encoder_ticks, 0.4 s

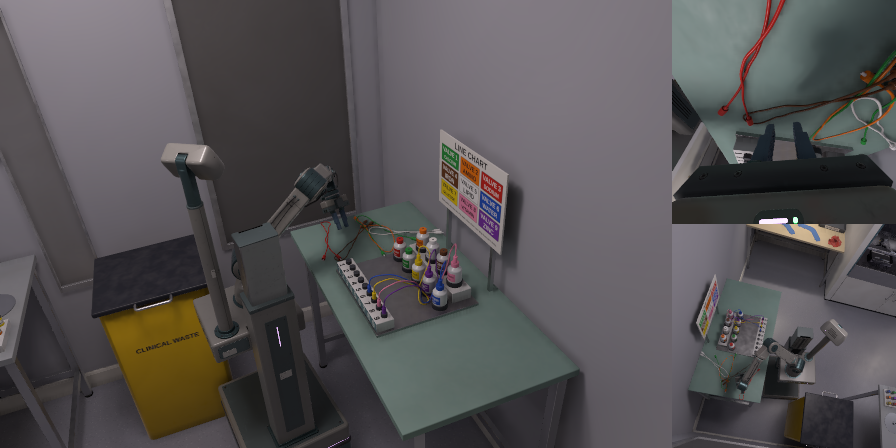R joints -72 -43 -115 103 -60 92 -36, 166 -449 82, -54 -3 -84, 19 -98 -9, 25. Torso joints 427. Base. Camera -1606 340 1295, 78 -33 -53, -44 -89 -9
1228,1554,740,3220,1365,3100,1638,25,427,0,0,2048

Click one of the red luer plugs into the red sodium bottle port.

1254,1639,724,3350,1419,3128,1821,25,427,0,0,2048
